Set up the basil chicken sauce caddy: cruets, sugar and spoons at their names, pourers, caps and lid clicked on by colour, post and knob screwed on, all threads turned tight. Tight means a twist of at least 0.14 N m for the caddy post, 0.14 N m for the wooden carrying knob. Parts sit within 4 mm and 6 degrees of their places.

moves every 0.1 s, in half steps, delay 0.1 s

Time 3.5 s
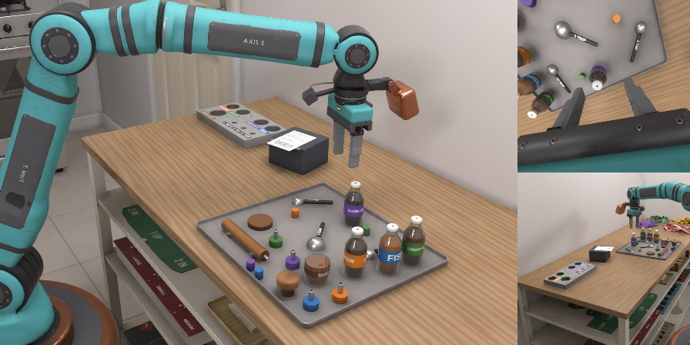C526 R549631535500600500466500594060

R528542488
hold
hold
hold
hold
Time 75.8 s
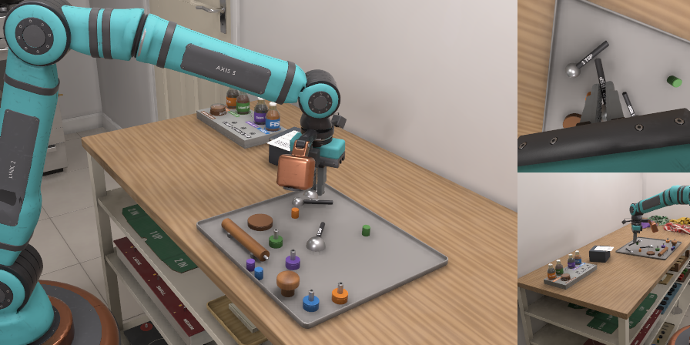C526 R528652550501600500594499465008

R411482639448424508500
R416480641448424504500
R422478642447424497500
R429480643449424492500
R433478648449424488500
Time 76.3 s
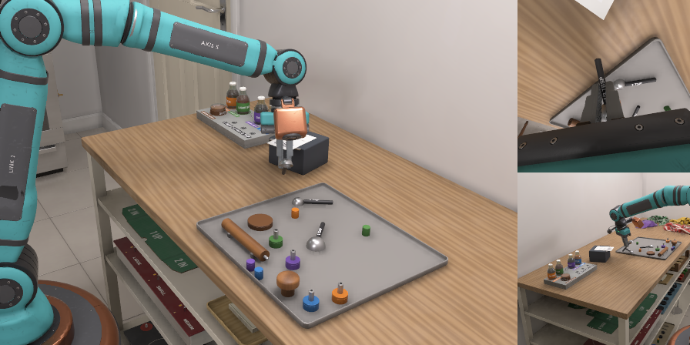C526 R512649576505594466599500514008

R437478650451424482500
R443476654454424476500
R448478658458426474500
R451476661462428470500
R453476665467432470500
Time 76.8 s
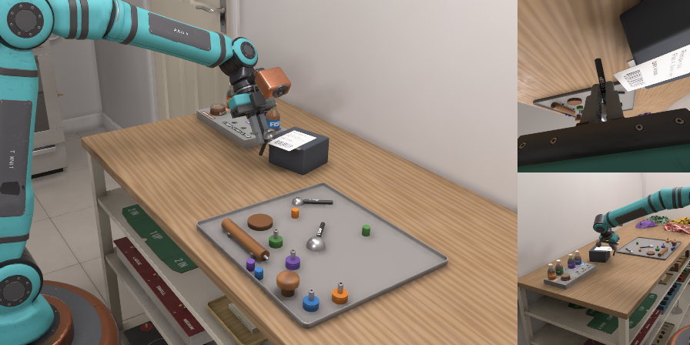C526 R502645605538577449580500560008

R455476668472434467500
R456478670477438467500
R458478671481442467500
R458482671484446468500
R462494660488454472500
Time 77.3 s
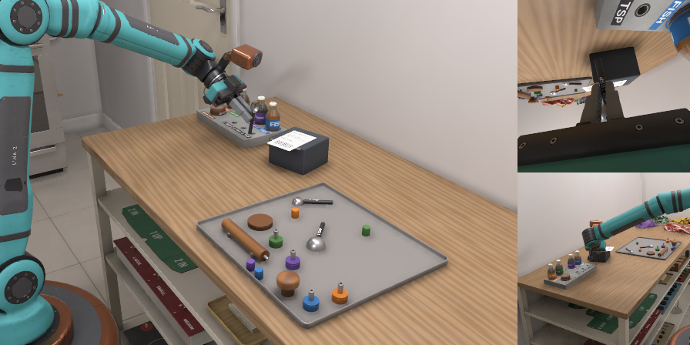C526 R494641637572556459550500587008

R466508642491462478500
R475524602496474484500
R485536564497484490500
R493532530
hold
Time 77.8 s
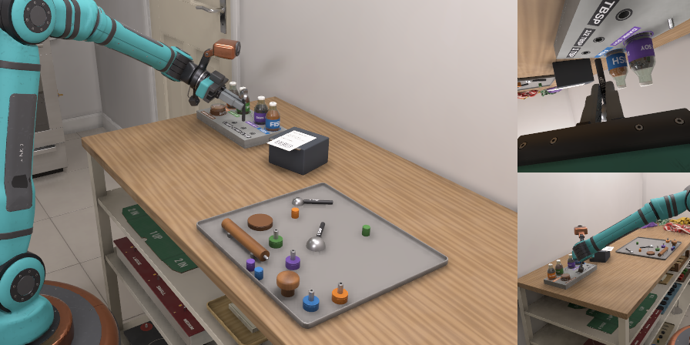C526 R488644660585544472531500595008

hold
hold
hold
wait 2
R500498496
R501498493
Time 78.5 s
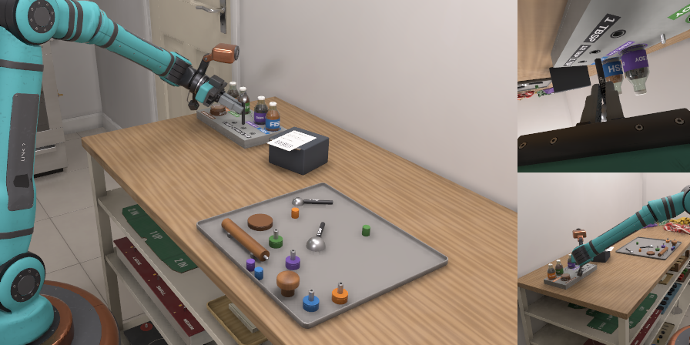C526 R488646661586544473530500595008

hold
hold
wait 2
R499504498
R498510496
R498514496
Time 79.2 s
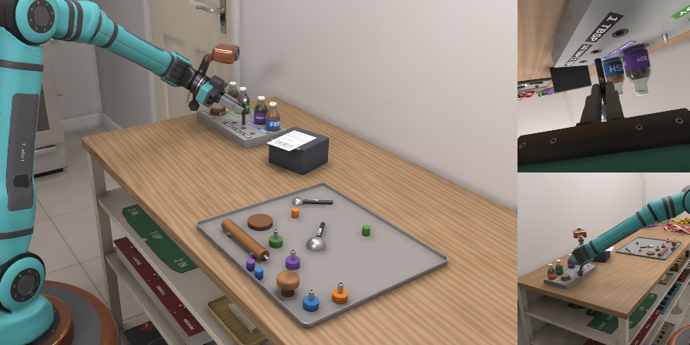C526 R488646660586544473530500595008

R498516496
R499514498
R497514499
R497510499
hold
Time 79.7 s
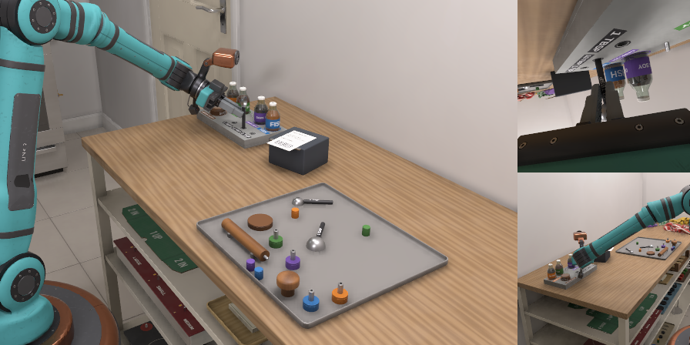C526 R488650660586544473530500595008

hold
hold
hold
R499506498
R496516497
R497520499
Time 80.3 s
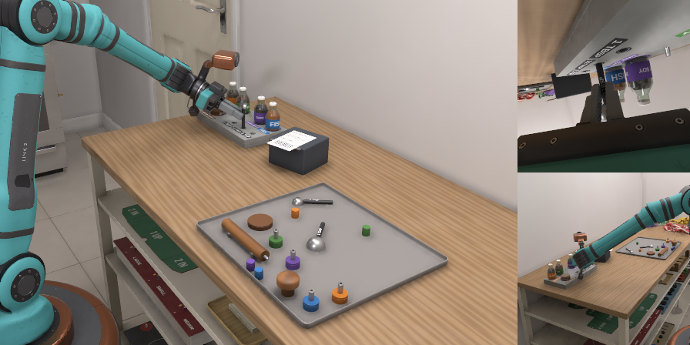C526 R488651660586544473530500595008

R497518499
hold
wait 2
R499500498500500500513
hold
hold
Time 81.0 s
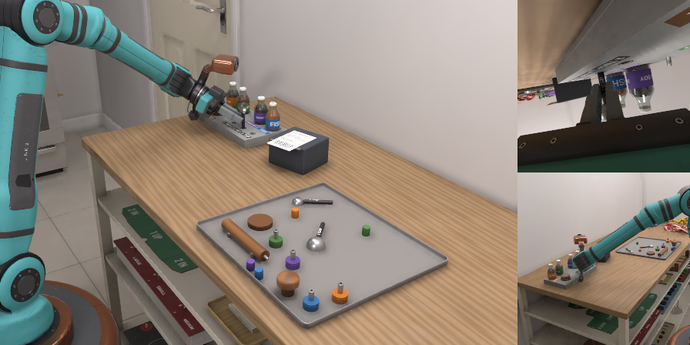C526 R488654660586543473530500595008

hold
hold
hold
hold
R498496496
hold
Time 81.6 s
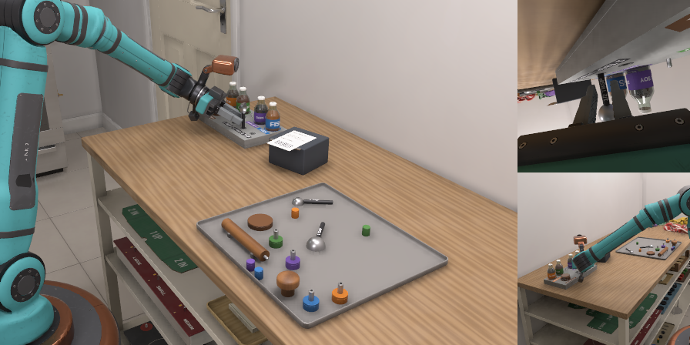C526 R488654660586544473530500595021

hold
R481488503
R466476508
R453450513
R452426511501498502500
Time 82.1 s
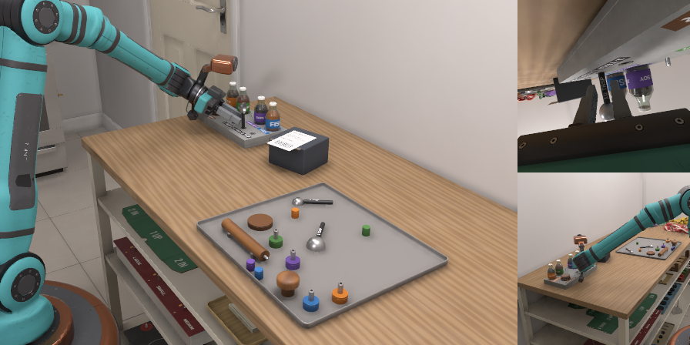C526 R485653661586544473530501595021

R469402500
R487392484502496504500
R515400450502494504500
R538418411503494505500
R555446378503492505500
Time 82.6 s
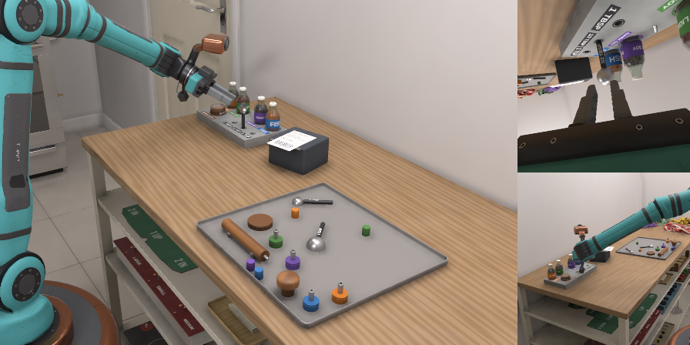C526 R482636659586545475528501596021

R567470357504490507507
R572490345504490507500
R575502342502488508500
R576512339502488508500
R576518339502488508500
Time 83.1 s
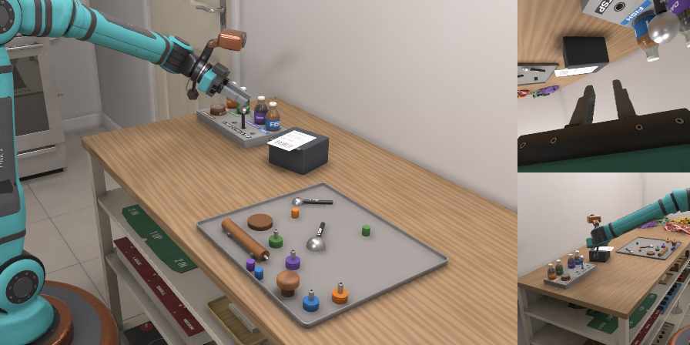C526 R495632633585550481521500598028

R576522339502488508500
R573522338502488508500
R573524338502488508500
R573524338502488508500
R576526339500488509500
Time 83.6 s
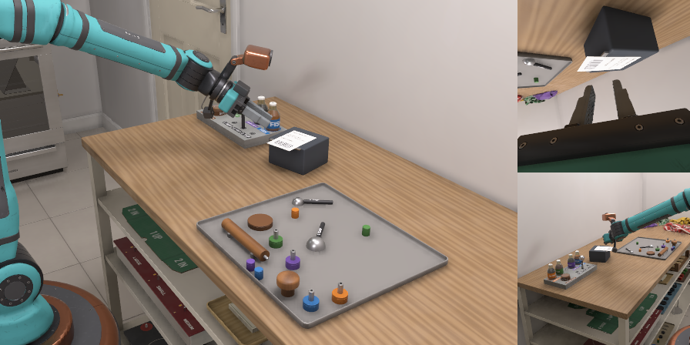C526 R509636603583555489513500599028

R576526339500490509500
R576524339500490509500
R574526340501492506500
R571532348500492504500
R565540362500494504500
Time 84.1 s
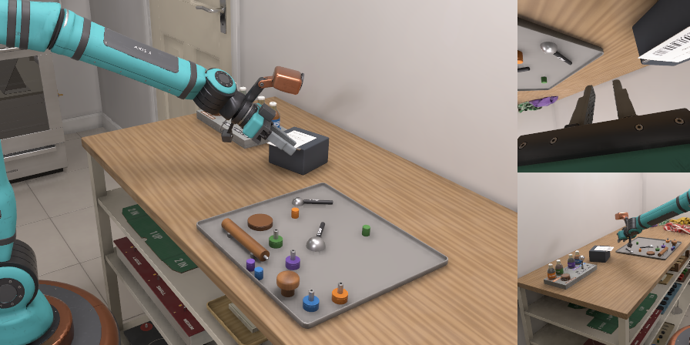C526 R524642573580560495506500600028

R548548395
R532550430
R515538463500498500500
hold
hold
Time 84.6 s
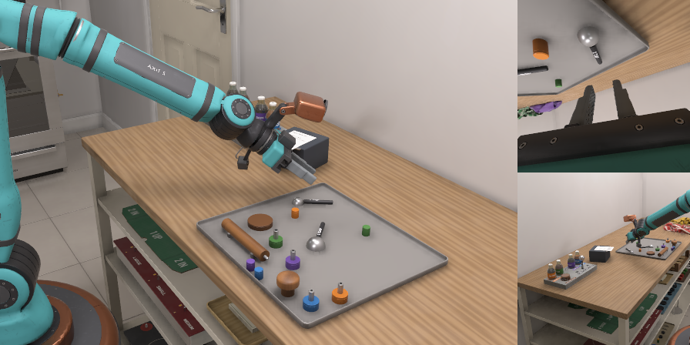C526 R531650556579562497503500600028

hold
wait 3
R498496501
R497496504
hold
hold
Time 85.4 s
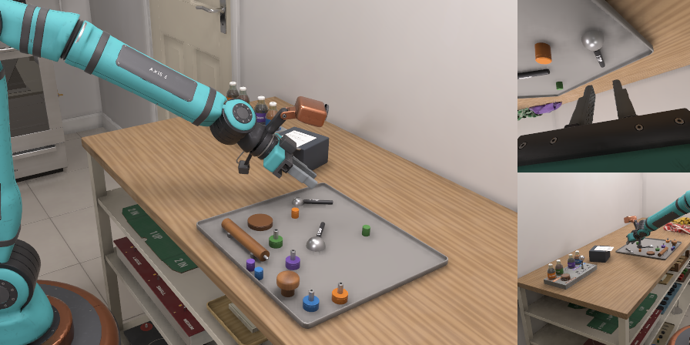C526 R532651556579562498503500600028

hold
hold
R502516499
R504532500
R504550500
R503556501500502500500
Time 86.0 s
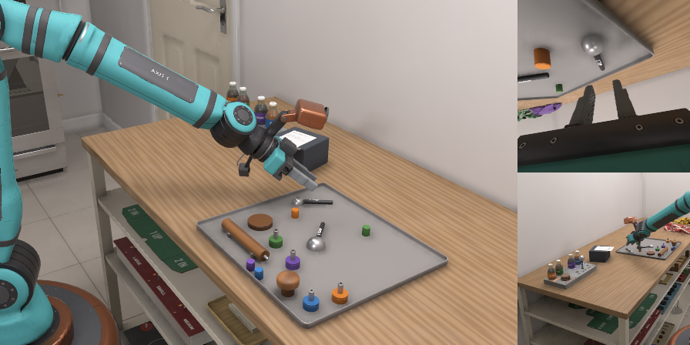C526 R532655556579562498503500600028

R500554500
R498548501
R498530501
R498516501
hold
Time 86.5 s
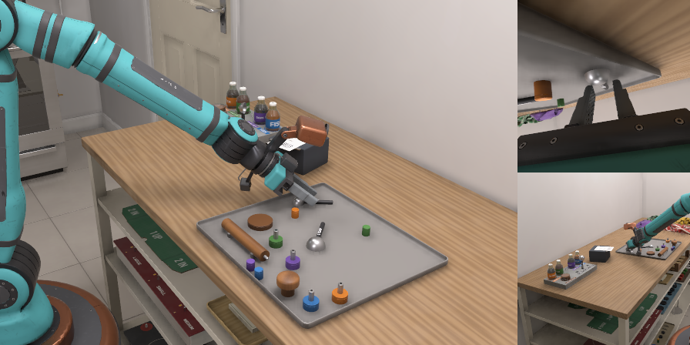C526 R532663556579562497504500600028

hold
hold
R498498501500500500472
hold
hold
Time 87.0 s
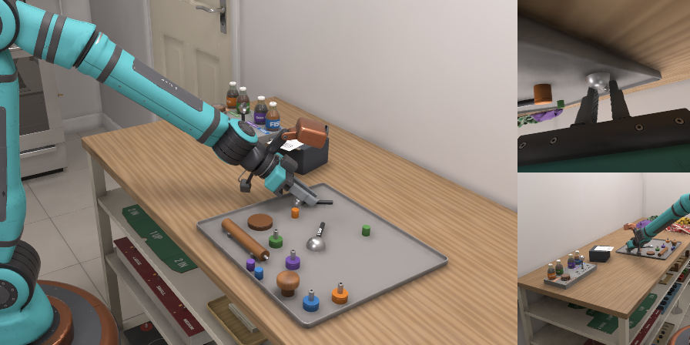C526 R532664556579562497504500600009

hold
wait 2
R497482499
R496468502
R487454509500506504500
R476450519501512511500
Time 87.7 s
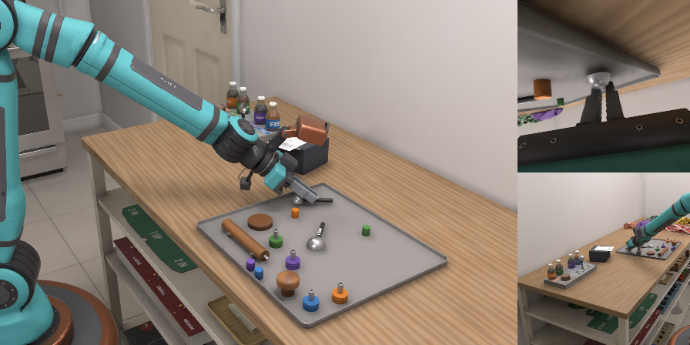C526 R532661556578562497505500600008

R456450538503524523500
R429454565505538536500
R407462587511550548500
R392470601516560559500
R388474608522566563500
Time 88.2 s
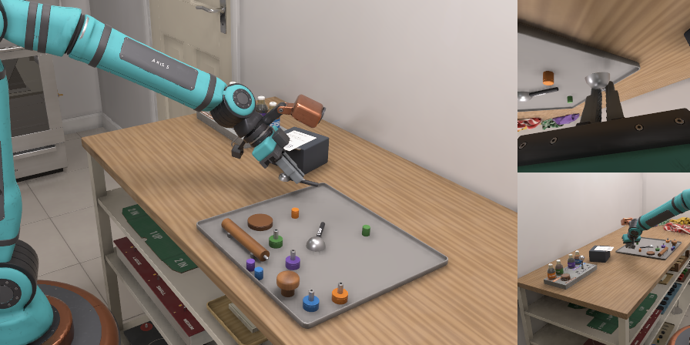C526 R520653567561577483529499596008

R395476611528568564500
R405478615533570562500
R416478618539570559500
R429476621545570554500
R438476625550570551500
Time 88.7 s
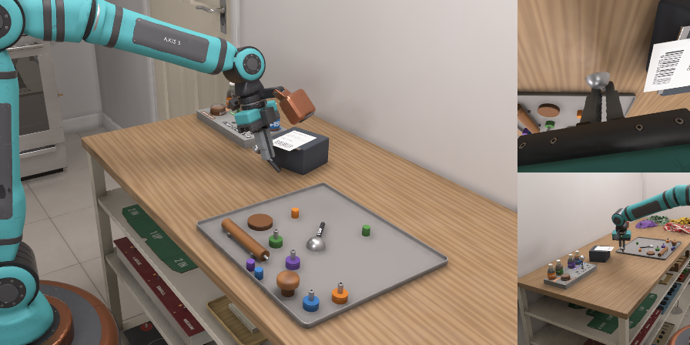C526 R503649589518597484568499573008

R449474631554570545500
R458472635558572540500
R470472640562572534500
R477470646564572529500
R485468653565570523500
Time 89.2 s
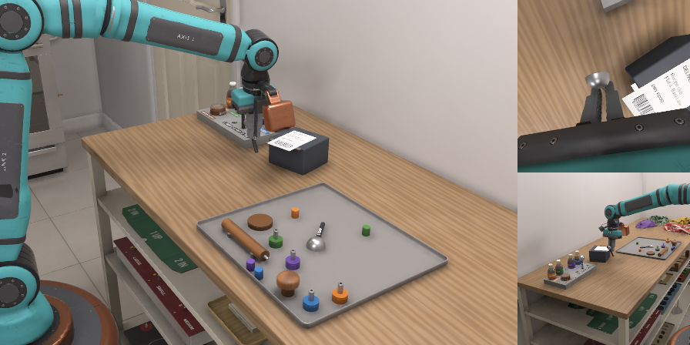C526 R495644615494598520594499535008

R494468662566570516500
R499474659561564510500
R502486647554556504500
R503502617541542502500
R503524577527528500500
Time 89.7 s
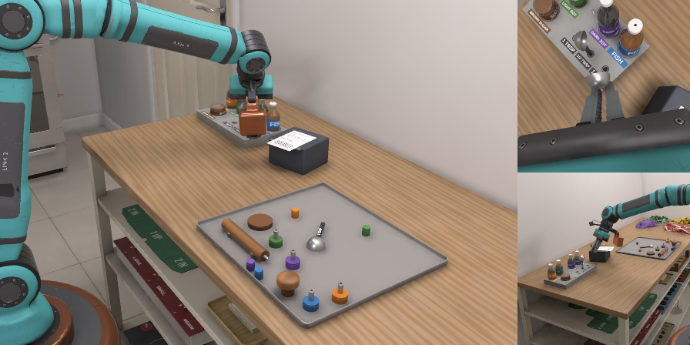C526 R494641644502583555600500497008

R503530541515518499500
hold
hold
R500504500
hold
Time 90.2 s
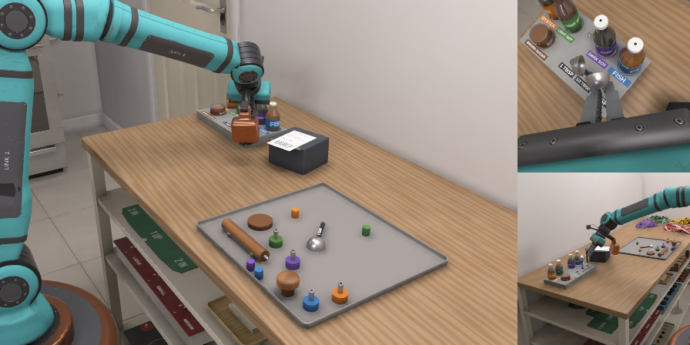C526 R495645649507580560599500489008

hold
R499498498
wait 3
R500496496
hold
hold
R499498498
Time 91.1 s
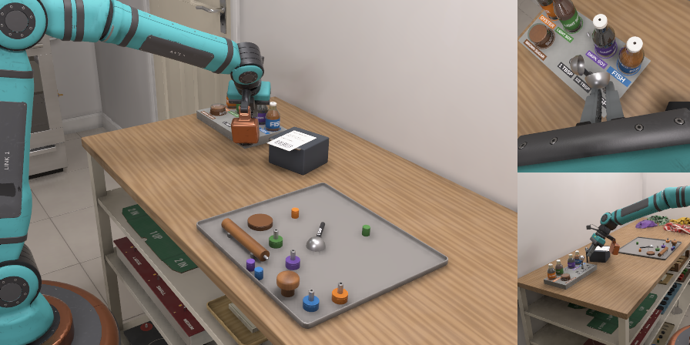C526 R495645649507580560599500489008

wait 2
R498508501
R498518501
R498524501
R497524499
R497522499
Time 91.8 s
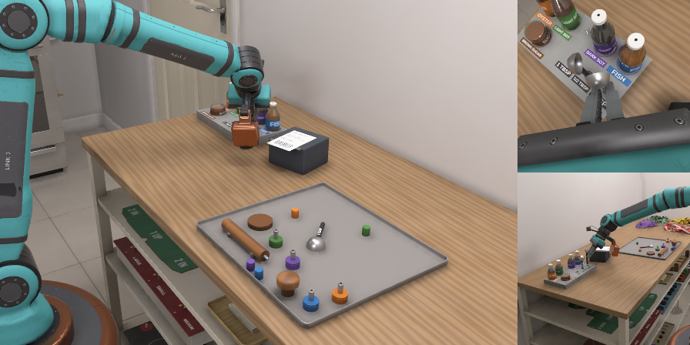C526 R495648649507580560599500489008

R497518499
R499512498
hold
hold
hold
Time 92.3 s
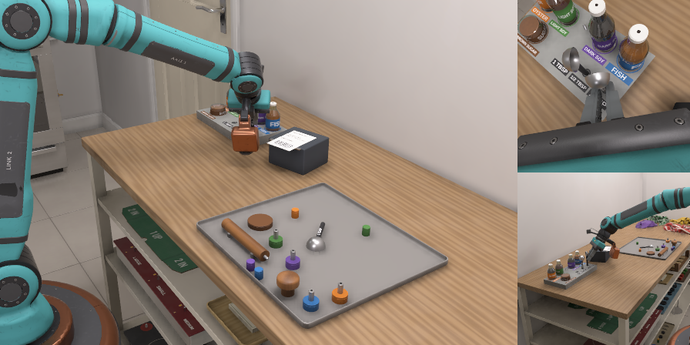C526 R495651649507580560599500489008

hold
R499508498
R498516496
R498522496
R498518496
hold
R499504498
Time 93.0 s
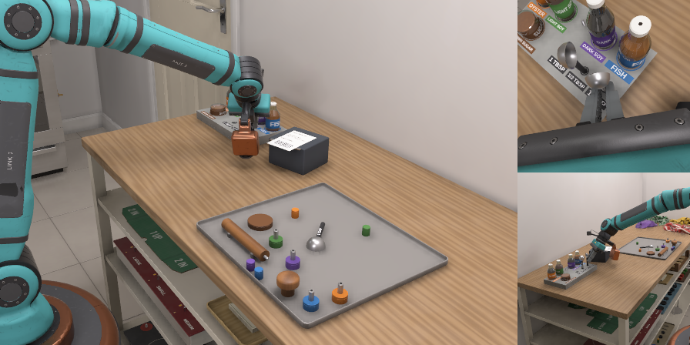C526 R495654649507580560599500489008

hold
hold
R499500498500500500513
hold
hold
hold
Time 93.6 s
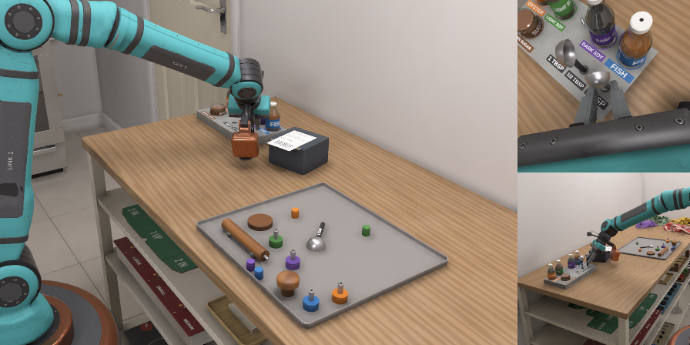C526 R495655649507579560599500489021

hold
hold
R498482487
R496464475
R497440463
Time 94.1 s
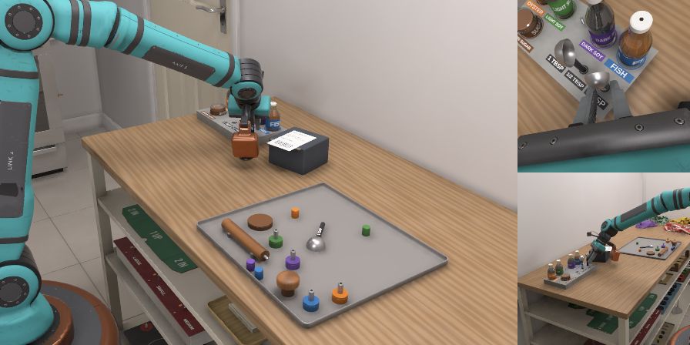C526 R495654648507580560599500489021

R498426452
R508434436498500501500
R519452412496502500500
R533470383496504500500
R542484360494504501500
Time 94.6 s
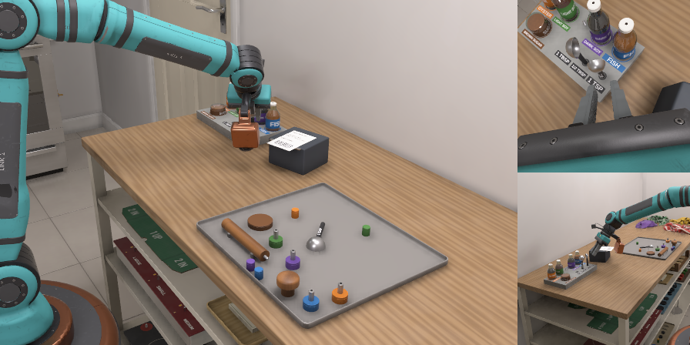C526 R496643637507580559599500489021

R547494344494506501500
R552500335492506502507
R552502331491506500500
R551504329489506501500
R551504329489508501500
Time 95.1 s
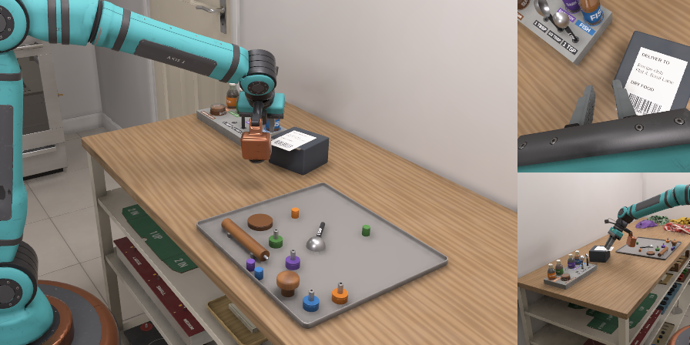C526 R505642608508583556599500485028

R551504329489508501500
R552504331489508501500
R552504331487508502500
R552504331487508502500
R552504328487508502500
